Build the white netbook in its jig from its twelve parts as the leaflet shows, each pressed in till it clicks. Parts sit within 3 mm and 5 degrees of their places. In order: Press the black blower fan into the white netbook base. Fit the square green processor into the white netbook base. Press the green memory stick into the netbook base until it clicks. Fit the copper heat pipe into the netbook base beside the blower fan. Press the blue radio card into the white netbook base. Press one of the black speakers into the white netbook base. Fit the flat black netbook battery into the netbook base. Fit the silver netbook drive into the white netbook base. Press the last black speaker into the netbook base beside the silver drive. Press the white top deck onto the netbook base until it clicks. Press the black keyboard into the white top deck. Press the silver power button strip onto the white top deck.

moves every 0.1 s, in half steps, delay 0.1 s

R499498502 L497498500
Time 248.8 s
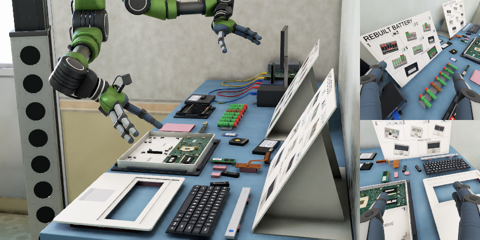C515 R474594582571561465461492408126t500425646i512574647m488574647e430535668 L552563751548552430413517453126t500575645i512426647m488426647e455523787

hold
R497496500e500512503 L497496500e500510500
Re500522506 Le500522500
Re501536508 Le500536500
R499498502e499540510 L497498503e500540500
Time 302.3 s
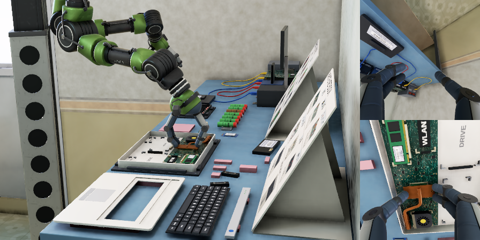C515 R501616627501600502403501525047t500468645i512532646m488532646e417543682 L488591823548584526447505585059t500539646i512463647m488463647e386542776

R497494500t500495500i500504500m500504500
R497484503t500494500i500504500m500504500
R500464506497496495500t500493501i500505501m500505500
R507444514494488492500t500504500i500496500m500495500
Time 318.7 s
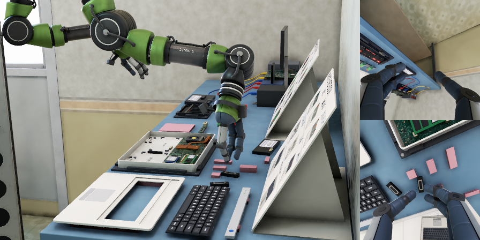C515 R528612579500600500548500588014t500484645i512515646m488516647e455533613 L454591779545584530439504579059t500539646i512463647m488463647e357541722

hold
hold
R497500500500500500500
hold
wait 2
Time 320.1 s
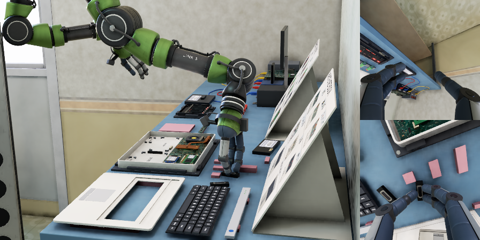C515 R528620579500600500547500588006t500488645i512511646m488511647e458531612 L454591779545584530439504579059t500539646i512463647m488463647e357541722

R497498500t500504500i500496500m500495500
Rt500505500i500496500m500494500
Rt500505500i500495500
R497498500t500502499i500498499m500497498
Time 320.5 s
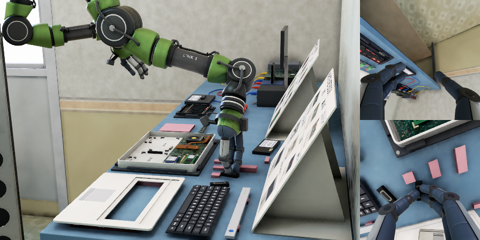C515 R528619579500600500547500588000t500491646i512508647m488508648e458531612 L454591779545584530439504579059t500539646i512463647m488463647e357541722

R497484500t500507496i500495497m500493496
R497468500t500511494i500492496m500490495
R497458500t500512494i500491496
R497460500
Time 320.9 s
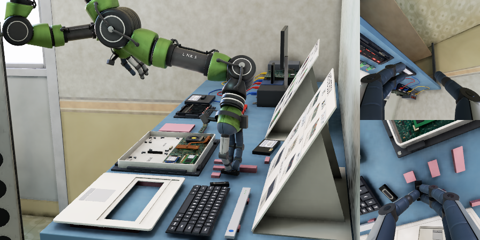C515 R528616579500600500547500588000t500491645i512507646m488507647e456532613 L454591778545584530439504579059t500539646i512463647m488463647e357541722

R497470500
R497480500m500489495
hold
hold
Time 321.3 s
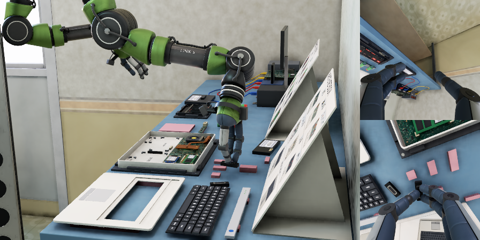C515 R528612579500600500547500588000t500491645i512508646m488507647e455533613 L454591779545584530439504579059t500539646i512463647m488463647e357541722

hold
R489480517500490500500
R475466536500476500500
R454468571500452500500
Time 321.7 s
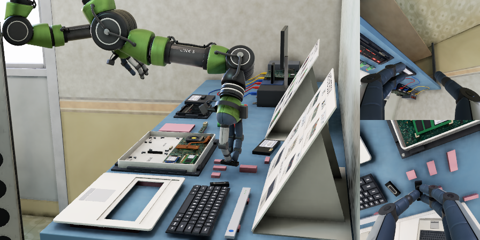C515 R527610581500600500543500590000t500491645i512508646m488507647e452535614 L454591778545584530439504579059t500539646i512463647m488463647e357541722

R435480599500430500500
R419492620500416500500
R413496628500410500500
R413498628501410498500
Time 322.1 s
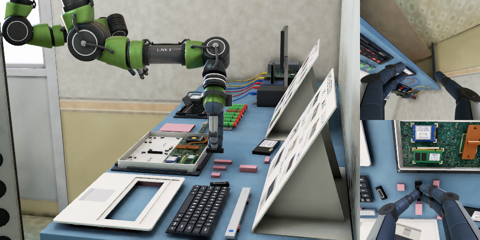C515 R515607599500600500501500600000t500491645i512508646m488507647e430543622 L454591779545584530439504579059t500539646i512463647m488463647e357541722

R412500627501412498500
R411500624501414498500
R408500624500416500500
R407500623500416500500
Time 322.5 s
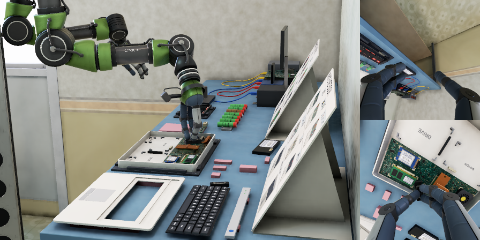C515 R501607620500600499453501588000t500491645i512508646m488507647e407544622 L454591779545584530439504579059t500539646i512463647m488463647e357541722

R405500622502416501500
R402500619503416500500
R399502617503420500500
R403504606503424500500
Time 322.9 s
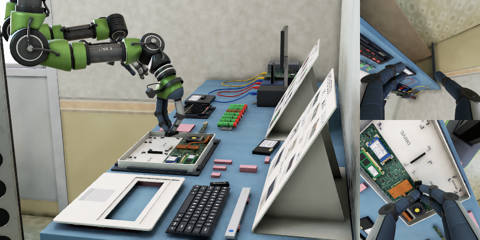C515 R485607640501600499417501556000t500491645i512508646m488507647e392542614 L454591779545584530439504579059t500539646i512463647m488463647e357542722

R413508594503434500500
R435516571503450500500
R459522546502468501500
R479522524
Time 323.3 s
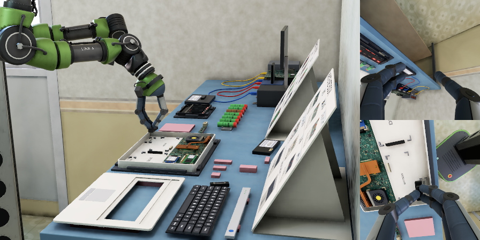C515 R473609653501600499404502527000t500491645i512508646m488507647e388540606 L454591779546584530439505579059t500539646i512463647m488463647e357541722

R491518511502494501500
hold
hold
hold
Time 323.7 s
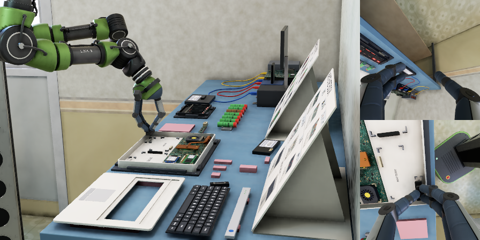C515 R472611654501600500403501525000t500491645i512508646m488507647e389540605 L454591779545584530439505579059t500539646i512463647m488463647e357541722

hold
R498510499
R500520497
R500528497
R498526499
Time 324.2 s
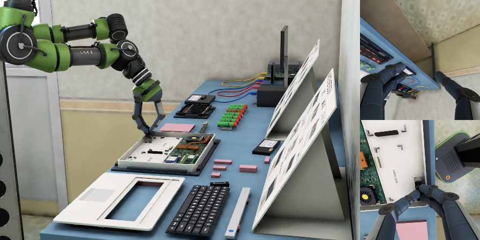C515 R472614654501600500403501525000t500491645i512508646m488507647e389540605 L454591779545584530439505579059t500539646i512463647m488463647e357541722

Rt500508496i500495497m500494497
R500504500t500499499i500502499m500501499
R500494500t500494500i500507500m500507500
R500486500t500501500i500500501m500499500
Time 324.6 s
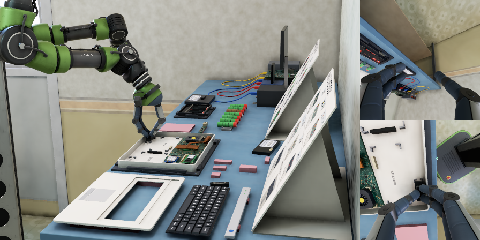C515 R472616654501600500403501525001t500490645i512509645m488508646e389540606 L454591779546584530439505579059t500539646i512463647m488463647e357541722

R503484500t500507498i500495499m500494498
R507488498t500513495i500489497m500488496
Rt500512495i500490496m500489496
R504500498m500493497
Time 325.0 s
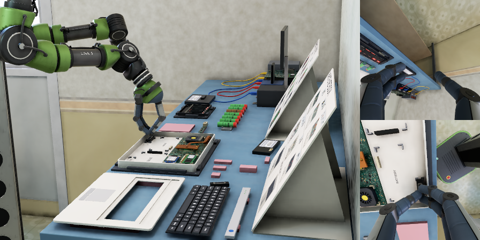C515 R473614654501600500403501525000t500496643i512504645m488503645e389541606 L454591779546584530439505579059t500539646i512463647m488463647e357542722

R500510500
R498520499
R498522499t500501500i500499500m500498500
R500522500t500498501i500502501m500501501
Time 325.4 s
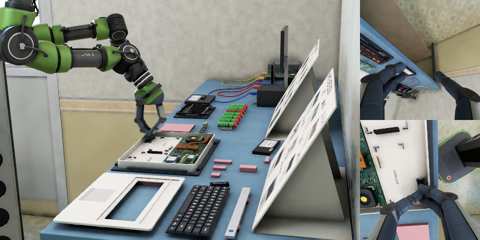C515 R473616653501600500403501525000t500496643i512504645m488503645e389541606 L454591779545584530439505579059t500539646i512463647m488463647e357541722

R500520500t500498501
R497522500i500501501
R498526499i500501501
R500530500502498501500
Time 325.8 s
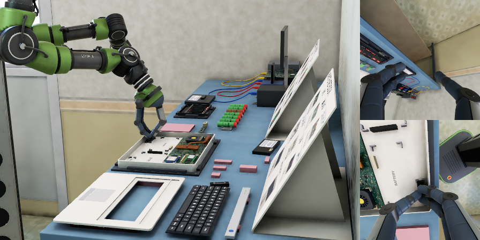C515 R473617654501600500403501525000t500494644i512503644m488503644e390541607 L454591779546584530439505579059t500539646i512463647m488463647e357541722

R501530498t500502499i500501501m500500501
Rt500507497i500497500m500497500
Rt500510496i500495499m500494499
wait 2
R501516498
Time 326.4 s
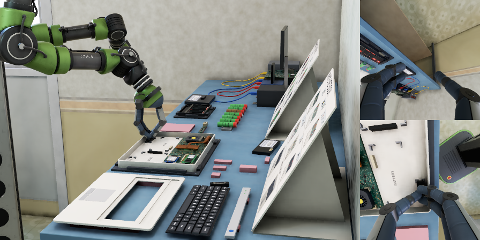C515 R473618654501600500403501524000t500495643i512503643m488502643e390541607 L453591779546584530439505579059t500539646i512463647m488463647e357541722

R501506498
R501494498
R501484498500500500500
R498464499501500496500
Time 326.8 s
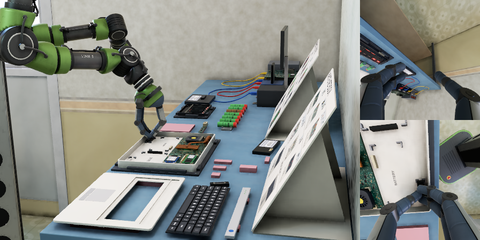C515 R473617654501600501403500524000t500496643i512503644m488502645e389541607 L454591779545584530439504579059t500539646i512463647m488463647e357542722

R497444497503500490500t500507496
R494432498512500476500t500499499i500503500m500503499
R493430496519502461500t500483501i500517502m500518501
R493444496522500458500t500473502i500527502m500523501
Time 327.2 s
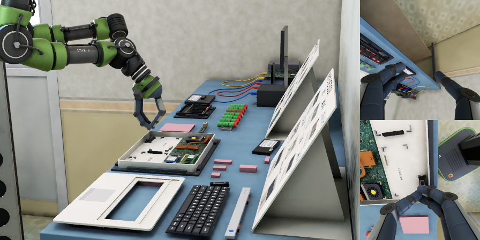C515 R473607653512599506404510525000t500493643i512507645m488506645e384538601 L454591779545584530439505579059t500539646i512463647m488463647e357542722

R494462498519500461500t500474502i500525502m500526502
R497480500513500475500t500484501m500517501
hold
R500498500
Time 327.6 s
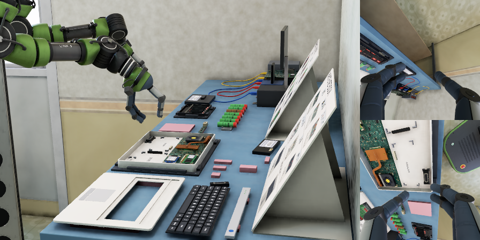C515 R473602653528595514407524526045t500468645i512531647m488530647e379534594 L454591778546584530439505579059t500539646i512463647m488463647e357542722

hold
hold
hold
hold
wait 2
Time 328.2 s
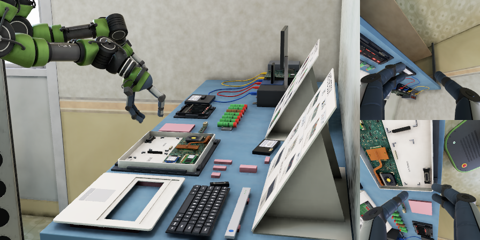C515 R473602653529595514407524526047t500468645i512531647m488531647e378534594 L454591779546584530439505579059t500539646i512463647m488463647e357541722

R500498500e500508500 Le500508500
Re498514499 L500498500e500514500
Re497520497 Le500524500
Re497526495 Le500528500
Re497532495 Le500534500
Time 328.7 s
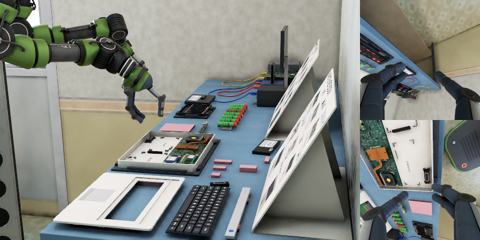C515 R473602653529595514407524526047t500468645i512531647m488531647e378537593 L454591779546584530439505579059t500539646i512463647m488463647e357545722

Re497536495 Le502540501
R499498502e497542495 Le503546500
Re497546495 Le504550501
Re495550496 Le506554502
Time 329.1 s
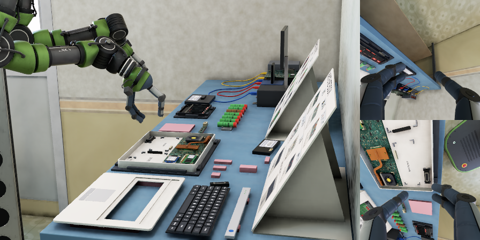C515 R473602653529595514407524526047t500468645i512531647m488531647e377543593 L454591779546584530439505579059t500539646i512463647m488463647e358552722

Re497552497 Le506556502
Re498554499 Le509556502
Re498554499 Le510556503
Re500554500 Le512556505
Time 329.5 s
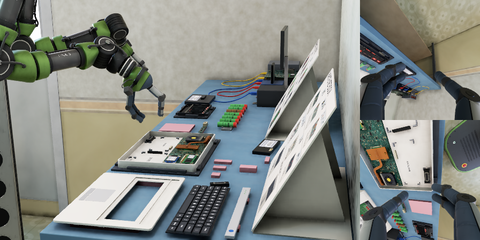C515 R473602653529595515407524526047t500468645i512531647m488531647e377552592 L454591779546584530439505579059t500539646i512463647m488463647e359561722

Re502554501 Le515556504
Re502554501 Le515556504
Re503556503 Le516556506
R498500499e505556504 Le519558505
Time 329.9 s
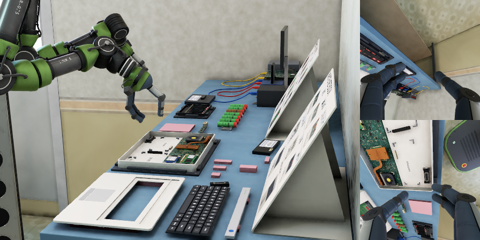C515 R473602653529595514407524526047t500468645i512531647m488531647e377561592 L454591779546584530439505579059t500539646i512463647m488463647e361570723

Re505554504 Le519554505
Re506546505 Le516546506
Re506538505 L498500499e515536504
R500502500 Le510528503
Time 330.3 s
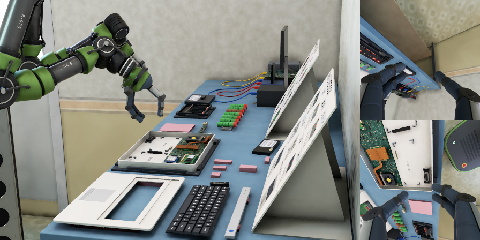C515 R473602653529595514407524526047t500468645i512531647m488531647e378569593 L454591779546584530439505579059t500539646i512463647m488463647e364578724

L497502500
hold
hold
hold
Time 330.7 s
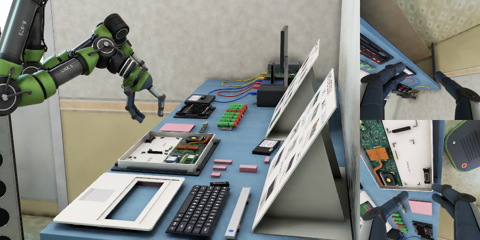C515 R473602653529595514407524526047t500468645i512531647m488531647e378571593 L454591779546584530439505579059t500539646i512463647m488463647e365580724

R524500494500502494500
R552500488500502487500
R586498481501506477500
R612498476503508471500 L500500500
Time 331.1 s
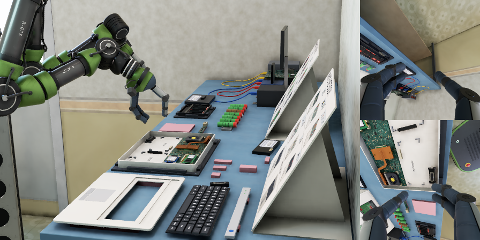C515 R480602652534593514408530528047t500468645i512531647m488531647e378572598 L454591779546584530439505579059t500539646i512463647m488463647e365580724

R629498470503510469500
R639498468502508470500
R642498468500508472500
R642500468499510476500
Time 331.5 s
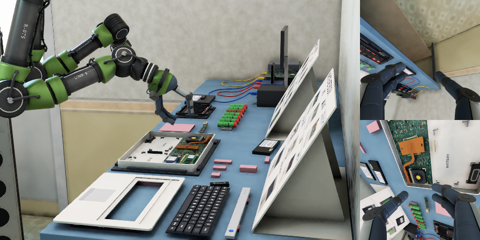C515 R503601647550586514416544532047t500467645i512531647m488531647e383577610 L454591779546584530439505579059t500539646i512463647m488463647e365580724

R643500466499510486500
R646502466496510499500
R646506466494510516500
R648514467492510535500
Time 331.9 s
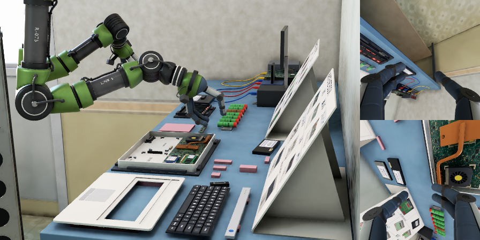C515 R527602642553584509419546536047t500467645i512531647m488531647e402581620 L454591779546584530439505579059t500539646i512463647m488463647e365580724

R648520467491508555500
R646524469490508570500
R628526472491506573500
R606528477493504564500
